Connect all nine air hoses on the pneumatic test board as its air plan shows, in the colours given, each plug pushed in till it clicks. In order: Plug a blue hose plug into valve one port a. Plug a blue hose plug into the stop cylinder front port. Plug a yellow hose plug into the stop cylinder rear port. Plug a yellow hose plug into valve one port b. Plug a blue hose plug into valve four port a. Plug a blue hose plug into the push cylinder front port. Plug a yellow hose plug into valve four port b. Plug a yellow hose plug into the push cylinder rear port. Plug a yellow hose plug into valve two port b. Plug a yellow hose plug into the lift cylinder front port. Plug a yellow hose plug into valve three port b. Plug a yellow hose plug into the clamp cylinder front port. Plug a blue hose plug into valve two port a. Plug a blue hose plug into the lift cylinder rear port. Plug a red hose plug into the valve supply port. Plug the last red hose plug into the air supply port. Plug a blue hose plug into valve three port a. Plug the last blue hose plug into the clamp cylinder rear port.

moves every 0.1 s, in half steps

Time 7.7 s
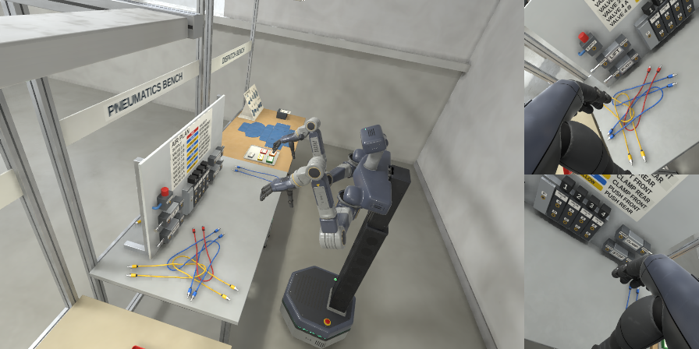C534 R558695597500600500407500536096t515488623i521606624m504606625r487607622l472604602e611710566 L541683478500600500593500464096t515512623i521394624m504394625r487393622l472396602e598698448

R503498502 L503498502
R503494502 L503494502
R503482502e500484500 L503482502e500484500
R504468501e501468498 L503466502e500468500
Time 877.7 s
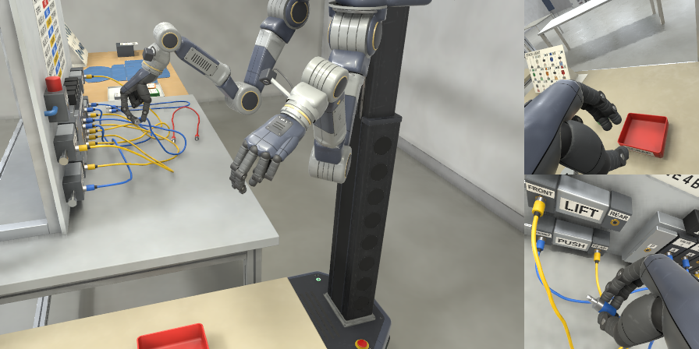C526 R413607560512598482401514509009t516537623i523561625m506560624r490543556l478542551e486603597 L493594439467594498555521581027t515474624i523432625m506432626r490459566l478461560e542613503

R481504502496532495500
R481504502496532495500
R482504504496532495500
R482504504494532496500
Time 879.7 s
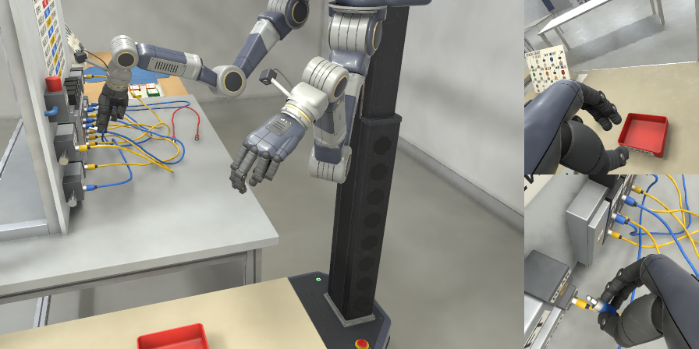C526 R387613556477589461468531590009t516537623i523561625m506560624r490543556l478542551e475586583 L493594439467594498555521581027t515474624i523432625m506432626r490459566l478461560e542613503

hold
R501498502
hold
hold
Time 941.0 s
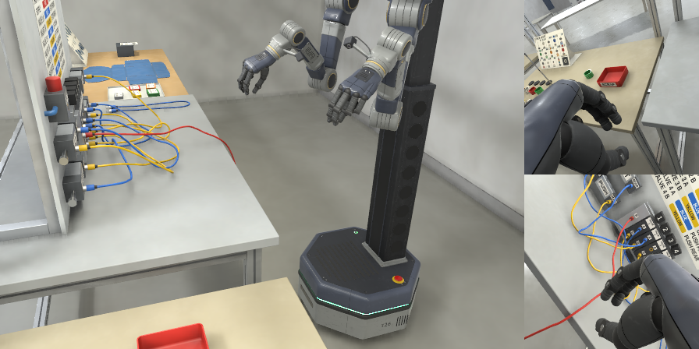C526 R491612639471594516421485441026t515526624i524566625m506568625r490541562l479539557e561614697 L547594526467594498555521581027t515474624i523432625m506432626r490459566l478461560e596613590

R520590504528488509500r500500502
R517588503527488510500m500502500r500500502
R514588502527488512500r500500502
R511584499528486513500r500500502
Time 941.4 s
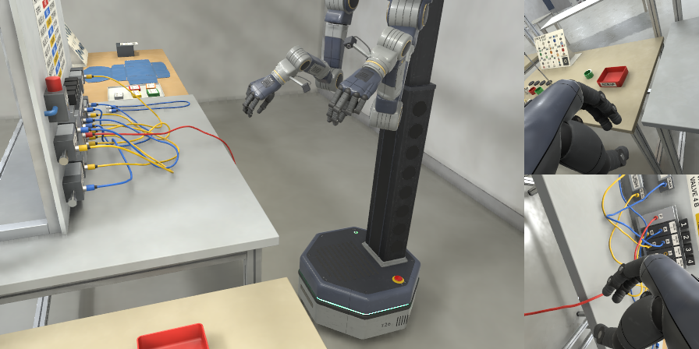C526 R494631640462586533427494432034t515522624i524571625m506571625r490540565l478539559e568616704 L547594526467594498555521581027t515474624i523432625m506432626r490459566l478461560e596613590

R506580499528486513500
R502576499526484514500
R499574498526484514500
R494570496525484515500
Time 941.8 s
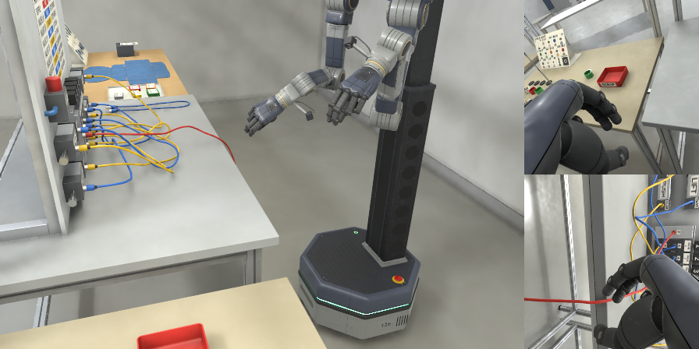C526 R494648639449573545436502423034t515522624i524572625m506571625r490540566l478539559e570616706 L547594526467594498555521581027t515474624i523432625m506432626r490459566l478461560e596613590

R489566496525484515500
R489564496525482517500
R489564496524482518500
R490564498522482519500
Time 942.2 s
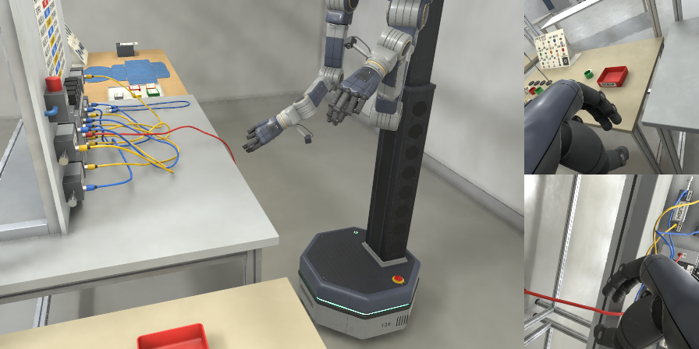C526 R491660638436559550444510418034t515522624i524572625m506571625r490540566l478539559e569616705 L547594526467594498555521581027t515474624i523432625m506432626r490459566l478461560e596613590

R490564498522482519500
R490562498521482517500
R490554498518482516500
R494532501511488510500
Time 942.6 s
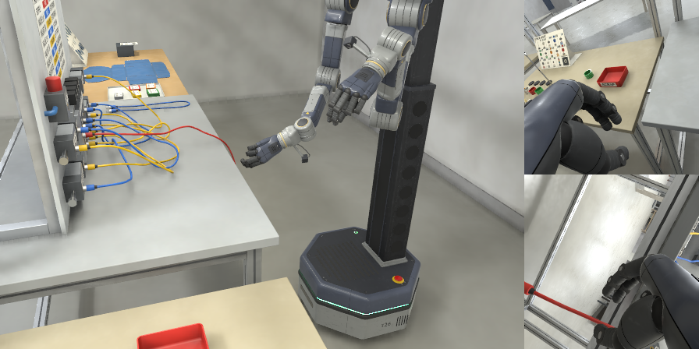C526 R488674637423541549454517413034t515522624i524572625m506571625r490540566l478539559e565616701 L547594526467594498555521581027t515474624i523432625m506432626r490459566l478461560e596613590

hold
hold
hold
hold
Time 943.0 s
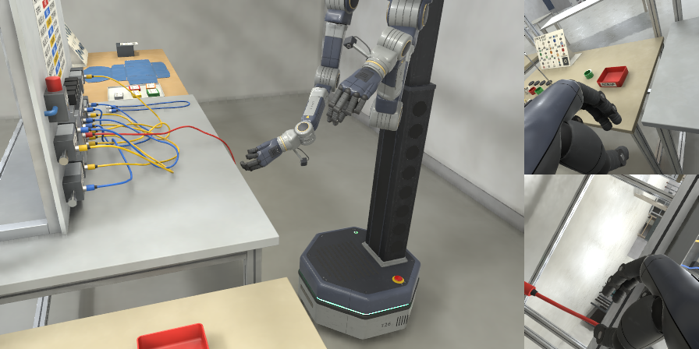C526 R487676637420537547456519412034t515522624i524572625m506571625r490540566l478539559e565615701 L547594526467594498555521581027t515474624i523432625m506432626r490459566l478461560e596613590

hold
hold
R500500504
hold
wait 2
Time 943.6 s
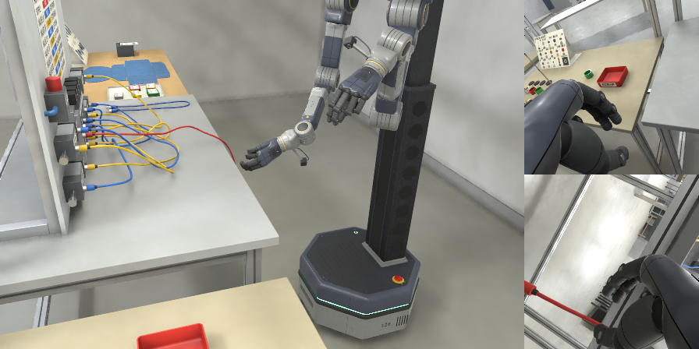C526 R487676638420537547456519412034t515522624i524572625m506571625r490540566l478539559e565615701 L547594526467594498555521581027t515474624i523432625m506432626r490459566l478461560e596613590

R483508512502500499500
R465516525504500500500
R458518528504500500500
R465516525504500498500
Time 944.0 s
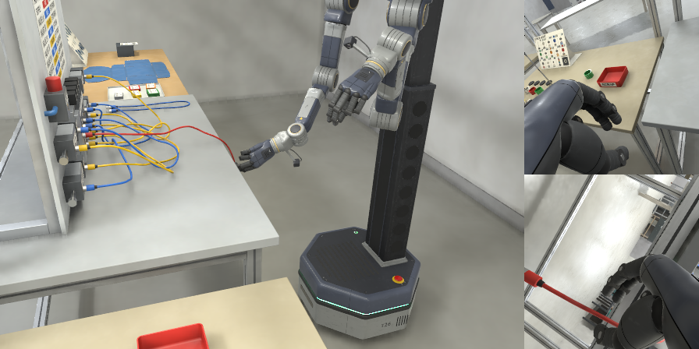C526 R481679641420536549456521413034t515522624i524572625m506571625r490540566l478539559e563615700 L547594526467594498555521581027t515474624i523432625m506432626r490459566l478461560e596613590

R481508515
R494502507
hold
hold
hold
